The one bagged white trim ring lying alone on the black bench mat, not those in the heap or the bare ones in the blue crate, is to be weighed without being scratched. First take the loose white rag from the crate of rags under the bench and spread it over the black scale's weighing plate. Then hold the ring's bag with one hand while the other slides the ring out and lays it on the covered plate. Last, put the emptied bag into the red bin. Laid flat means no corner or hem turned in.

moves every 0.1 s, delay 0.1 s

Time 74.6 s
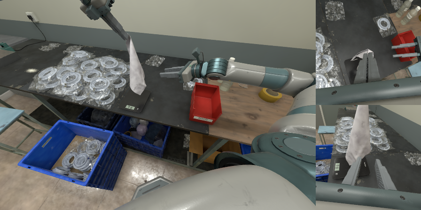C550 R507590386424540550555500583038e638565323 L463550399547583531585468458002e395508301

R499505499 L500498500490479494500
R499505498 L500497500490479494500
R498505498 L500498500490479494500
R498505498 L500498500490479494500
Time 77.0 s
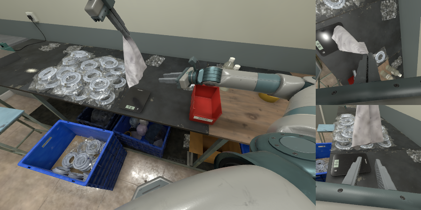C550 R506599386424540550555500583038e637568323 L464549402536585538538449577002e405494298

hold
hold
hold
hold
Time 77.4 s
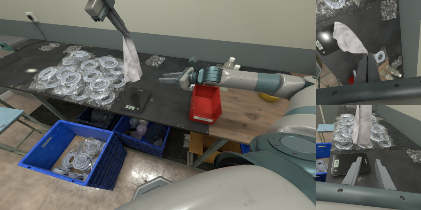C550 R506599386424540550555500583038e637568323 L464549402536585538538449577002e405494298

hold
hold
hold
hold
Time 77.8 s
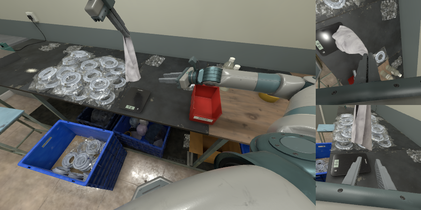C550 R506599386424540550555500583038e637568323 L464549402536585538538449577002e405494298

hold
hold
hold
hold
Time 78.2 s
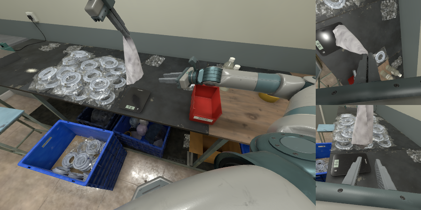C550 R506599386424540550555500583038e637568323 L464549402536585538538449577002e405494298

hold
hold
hold
hold
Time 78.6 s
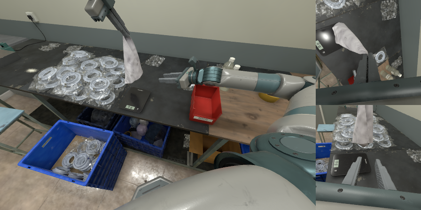C550 R506599386424540550555500583038e637568323 L464549402536585538538449577002e405494298

hold
hold
hold
hold
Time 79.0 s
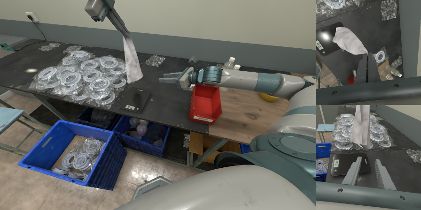C550 R506599386424540550555500583038e637568323 L464549402536585538538449577002e405494298

hold
hold
hold
hold
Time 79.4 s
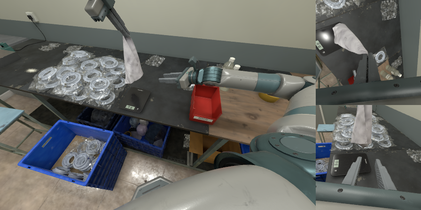C550 R506599386424540550555500583038e637568323 L464549402536585538538449577002e405494298

hold
hold
hold
hold
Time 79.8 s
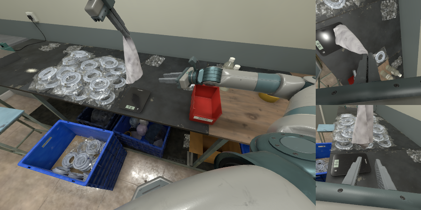C550 R506599386424540550555500583038e637568323 L464549402536585538538449577002e405494298

hold
hold
hold
hold
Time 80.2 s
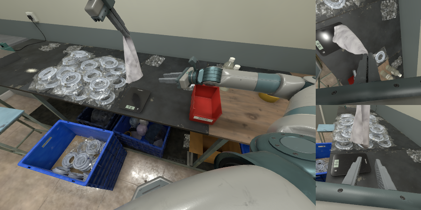C550 R506599386424540550555500583038e637568323 L464549402536585538538449577002e405494298

hold
hold
hold
hold
